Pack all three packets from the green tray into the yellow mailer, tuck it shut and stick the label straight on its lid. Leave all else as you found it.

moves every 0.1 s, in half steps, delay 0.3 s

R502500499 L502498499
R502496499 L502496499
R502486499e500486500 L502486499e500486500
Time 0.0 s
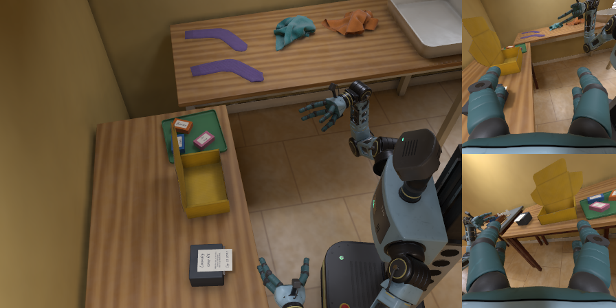C552 R560780510415512449457541581111t519434631i519566631m481566631r481434631e623848534 L523785371491521597598517505112t519566631i519434631m481434631r481566631e578830321

R503472501e500472500 L503472501e500472500
R503456501e500456500 L503456501e500456500
R503442501e498444505 L503442501e497446499
R502434499e498438510 L502436499e496440500
R502438499e499440507 L502438499e496442500
R502442499e499444503 L502442499e498446501
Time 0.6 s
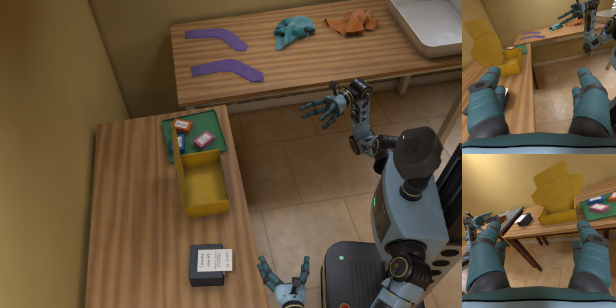C552 R560775510415512449457541581111t519434631i519566631m481566631r481434631e623842535 L523780371491521597598517505112t519566631i519434631m481434631r481566631e578824321

R502446499e500448500 L503444501e498446501
R502446499e500448500 L503444501e500446500
R503446501e500448500 L503446501e500446500
R503446501e500448500 L502446499e500446500
R503446501e501448497 L502448499e500448500
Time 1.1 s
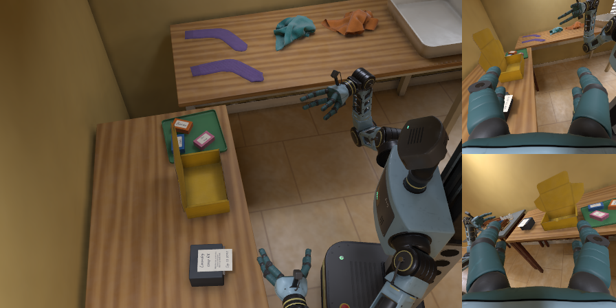C552 R560764510415512449457541581111t519434631i519566631m481566631r481434631e623832536 L523769371491521597598517505112t519566631i519434631m481434631r481566631e577815321

R502446499e501448497 L502446499e501446502
R502446499e501446497 L502444499e501446502
R502444499e501446497 L503444501e500444500
R504448500e500448496 L503446501e503446501
R504456500e502456490 L503456501e504452500
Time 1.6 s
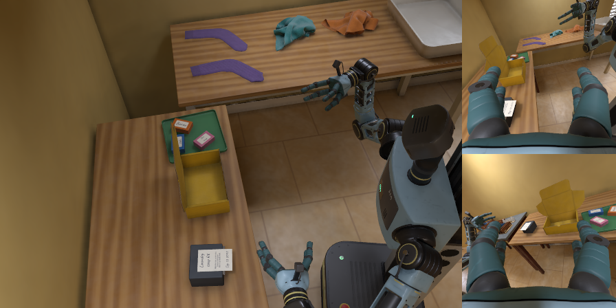C552 R560752510415512449457541581111t519434631i519566631m481566631r481434631e623821536 L522758371491521597598517505112t519566631i519434631m481434631r481566631e577804321

R502468499e502470490 L502468499e504466500
R502482499
hold
hold
hold
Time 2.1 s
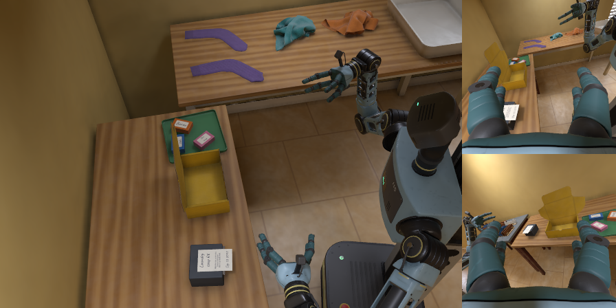C552 R560742510415512449457541581111t519434631i519566631m481566631r481434631e623810534 L523747371491521597598517505112t519566631i519434631m481434631r481566631e578792321

hold
B502496502
B507489506
B514479511
B520469516
B525461520
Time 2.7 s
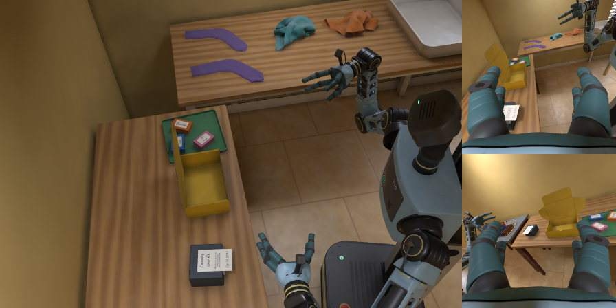C552 R560742510415512449457541581111t519434631i519566631m481566631r481434631e623810535 L523747370491521597598517505112t519566631i519434631m481434631r481566631e578792321

B530455524
B533450526
L502500499 B536446529
B537444530
B537443530
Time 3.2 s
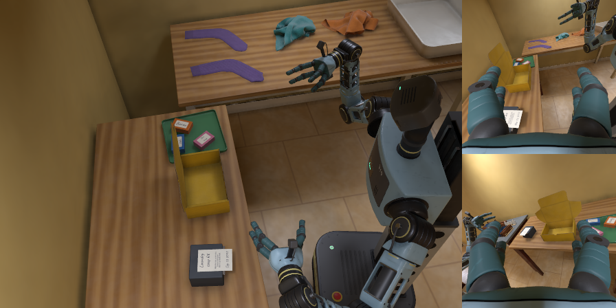C552 R545742523418512444452541578111t519434631i519566631m481566631r481434631e606810551 L517747382485521597598517512112t519566631i519434631m481434631r481566631e575792335

B536445528
B534448527
B531453525
B527459522
B522467517
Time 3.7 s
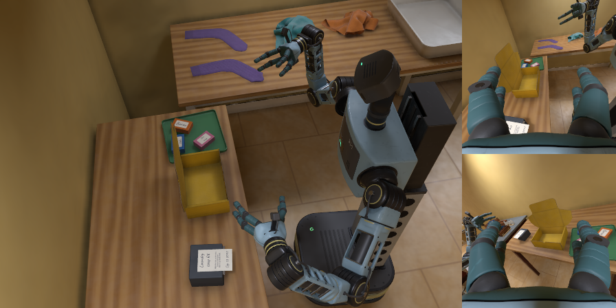C552 R515742546425512434443541572111t519434631i519566631m481566631r481434631e570810582 L504747401474522594596517523112t519566631i519434631m481434631r481566631e567792364

B516476513
B509485508
hold
hold
hold
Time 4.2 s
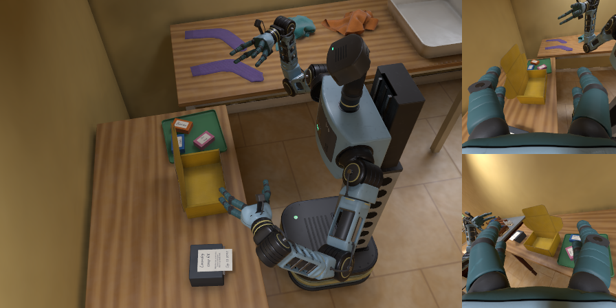C552 R497742556430512429439541568111t519434631i519566631m481566631r481434631e552810595 L495747412468522592594517529112t519566631i519434631m481434631r481566631e562792377

hold
hold
hold
R502500502
hold
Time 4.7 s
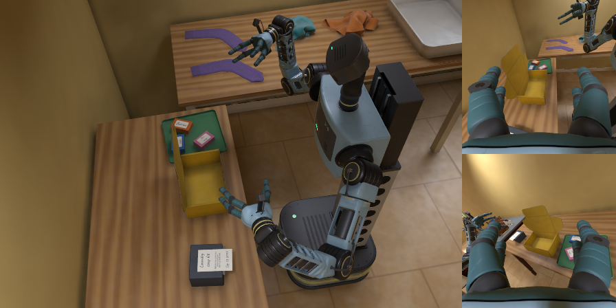C552 R497742556430512429438541568111t519434631i519566631m481566631r481434631e552810595 L495747411467521592594517530112t519566631i519434631m481434631r481566631e561792377

hold
hold
R498500500500498500500t500501500i500499500m500499500r500501500 Lt500499500i500501500m500501500r500499500
R484508502504492497500t500512500i500488500m500488500r500512500 L500504500497494496500t500488500i500512500m500512500r500488500
R464518499511484494500 L498510500495486491500
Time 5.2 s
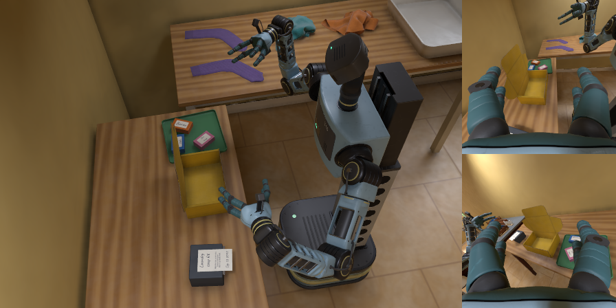C552 R497742556430512429439541568111t519434631i519566631m481566631r481434631e552810595 L495747411467521592594517530112t519566631i519434631m481434631r481566631e561792377

R434540490525472488500t500511500i500489500m500489500r500511500 L492520499489474481500t500489500i500511500m500511500r500489500
R409560475538462482500t500510499i500490499m500490499r500510499 L488528498484464476500t500489500i500511500m500511500r500489500
R399580460547462477500t500511500i500490500m500490500r500511500 L484534498481458470500t500489500i500511500m500511500r500489500
R404592450555466476500t500501500i500499500m500499500r500501500 L483536496481454468500t500489500i500511500m500511500r500489500
R419598443557474477500t500507500i500488500m500488500r500512500 L483538496481454468500t500489500i500511500m500511500r500489500
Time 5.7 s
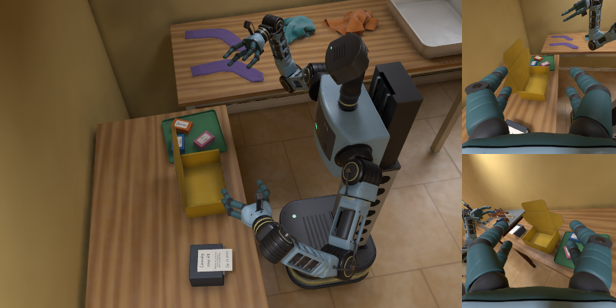C552 R488747554442524422431537563088t519448631i519553632m481553632r481447631e550805599 L494750411459529586591511540089t519552631i519447631m481447631r481553631e565792375

R433600445558482479500t500503500i500496500m500496500r500504500 L485538496481452468500t500489500i500511500m500511500r500489500
R444598452556488482500i500496500m500496500r500504500e459408522 L483538496479454469500t500489500i500511500m500511500r500489500
R452596461554494484500t500504500i500494500m500494500r500505500e445436498 L484536498479454469500t500488500i500511500m500511500r500489500
R452604463558498483500t500501500i500500499m500500499r500500499e427468472 L482536499481454468500t500488500i500512500m500512500r500488500
R452614463564500482500e411496446 L482536499481452468500t500494500i500512500m500512500r500488500
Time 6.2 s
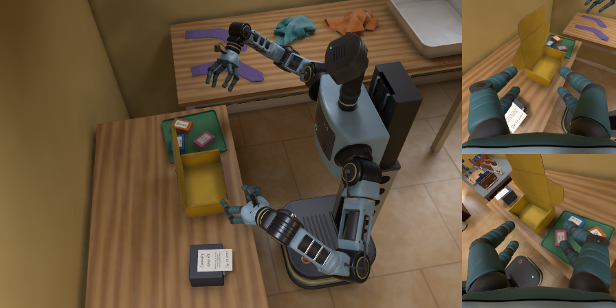C552 R472766544463558427425527560070t519456631i519543632m481543632r481457632e544788608 L489758410444549567576499565059t519537631i519461631m481461631r481539631e572788371

R454624464570502484500t500499500i500502500m500502500r500498500 L481536497481452470500t500495500i500506500m500506500r500494500
R455628468570504483500t500499500 L481536497481452470500t500498499i500502499m500502499r500498499
R456630476553504488500 L481536497481454470500t500494498i500506498m500506498r500494498
R457628484 L482536499481456470500t500499500i500502500m500502500r500498500
R469612493 L484530500484462474500i500502500m500502500r500498500
